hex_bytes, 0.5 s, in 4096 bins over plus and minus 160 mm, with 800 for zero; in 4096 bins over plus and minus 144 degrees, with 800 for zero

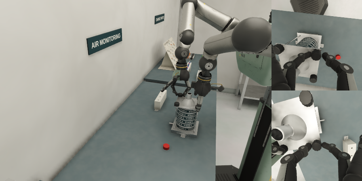R 254 489 978, 4 100 -8, -88 7 47, 25, tips 0 -22 145, 23 102 129, 0 20 146, -23 102 129. L 315 490 836, -2 100 8, -34 7 -94, 26, tips 0 23 145, 23 -103 129, 0 -21 147, -23 -101 130. Base. Camera 681, 0 43 90, 100 1 0

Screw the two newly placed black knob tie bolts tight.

8048047F380080194DF518008CC79E8007B883B8006D27748007B883D7FA7F68057FE80194DF3C80077D7C880083F83F8008C87A880083181C800800800
